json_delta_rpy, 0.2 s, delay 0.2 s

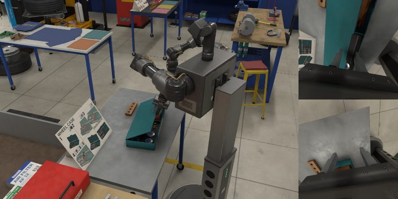R 519 -309 1016, -1 0 -100, -92 -39 0, 70. L 380 42 1016, 33 12 -94, -82 -46 -35, 36. Base. Camera -663 1276 2168, 56 -62 -54, -75 -66 -2

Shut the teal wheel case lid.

{"left": {"position": {"x": -2.1, "y": -1.7, "z": -6.5}, "rotation": {"roll": 0.1, "pitch": -0.4, "yaw": 0.0}, "grip": 0.32}}
